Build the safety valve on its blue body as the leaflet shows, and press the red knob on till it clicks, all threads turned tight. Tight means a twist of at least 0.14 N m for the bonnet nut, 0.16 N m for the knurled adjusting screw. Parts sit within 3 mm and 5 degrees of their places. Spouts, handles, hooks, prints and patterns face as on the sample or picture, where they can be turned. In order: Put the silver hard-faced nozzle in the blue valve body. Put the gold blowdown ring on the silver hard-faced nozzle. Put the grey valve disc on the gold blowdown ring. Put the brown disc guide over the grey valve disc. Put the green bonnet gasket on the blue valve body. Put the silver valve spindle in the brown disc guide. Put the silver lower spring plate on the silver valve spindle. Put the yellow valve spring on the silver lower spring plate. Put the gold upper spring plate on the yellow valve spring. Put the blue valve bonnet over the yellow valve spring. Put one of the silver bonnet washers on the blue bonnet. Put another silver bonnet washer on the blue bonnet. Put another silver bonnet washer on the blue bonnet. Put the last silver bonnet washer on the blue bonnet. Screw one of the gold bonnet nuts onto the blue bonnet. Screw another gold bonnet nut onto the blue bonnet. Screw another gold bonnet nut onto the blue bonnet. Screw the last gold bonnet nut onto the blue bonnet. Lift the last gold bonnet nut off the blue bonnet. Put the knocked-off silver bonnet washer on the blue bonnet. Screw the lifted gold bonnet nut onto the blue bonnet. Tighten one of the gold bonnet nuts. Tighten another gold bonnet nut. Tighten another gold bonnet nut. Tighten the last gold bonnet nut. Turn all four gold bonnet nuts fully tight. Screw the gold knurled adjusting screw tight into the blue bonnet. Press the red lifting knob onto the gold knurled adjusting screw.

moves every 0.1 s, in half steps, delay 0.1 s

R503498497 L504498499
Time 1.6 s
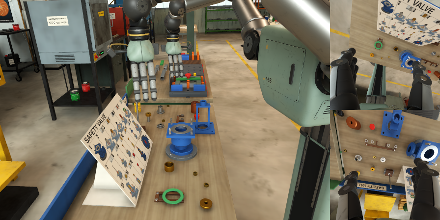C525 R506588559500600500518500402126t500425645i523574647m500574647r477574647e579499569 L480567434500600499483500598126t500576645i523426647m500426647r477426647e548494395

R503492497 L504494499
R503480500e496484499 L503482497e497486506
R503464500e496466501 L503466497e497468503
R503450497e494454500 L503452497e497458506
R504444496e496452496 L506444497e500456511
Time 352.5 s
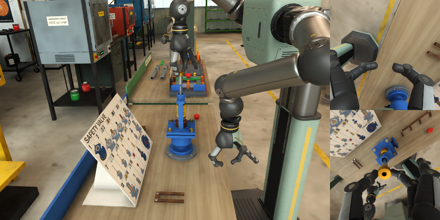C525 R511572498500600500557500582024t500477645i523578645m500519647r477589640e530480568 L549645438500600500403500477031t500525629i523398629m500477631r477398629e584539383

R503510503
R501510504
R501508504
R503508503
R503508503
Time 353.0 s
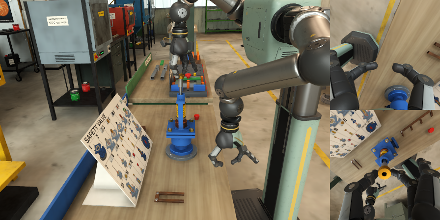C525 R511575498500600500557500582024t500477645i523578645m500519647r477589640e529482568 L549645438500600500403500477031t500525629i523398629m500477631r477398629e584539383

R503508503
R501508501
R503510500
R503508500
R503508503
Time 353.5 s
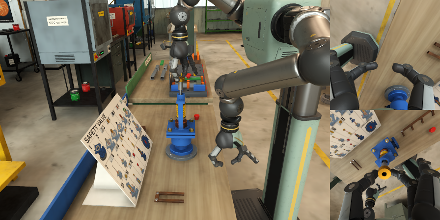C525 R511578498500600500557500582024t500477645i523578645m500519647r477589640e528484568 L549645438500600500403500477031t500525629i523398629m500477631r477398629e584539383

R503508503
R503508503
R504508501
R504508501
R503508503
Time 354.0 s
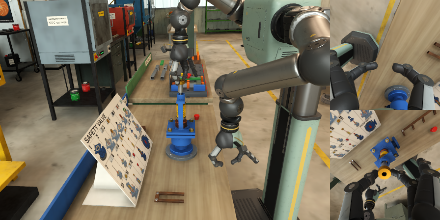C525 R511581498500600500558500582024t500477645i523578645m500519647r477589640e527485567 L549645438500600500403500477031t500525629i523398629m500477631r477398629e584539383

R503510503
R503510503
R503508503
R503508503
R503508503
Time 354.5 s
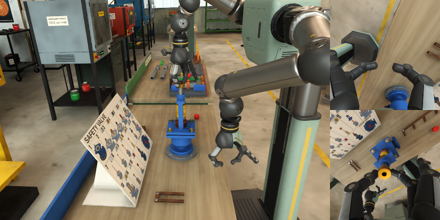C525 R511584498500600500558500582024t500477645i523578645m500519647r477589640e526487567 L549645438500600500403500477031t500525629i523398629m500477631r477398629e584539383

R501508501
R501510501
R503510503
R503508503
R503508503
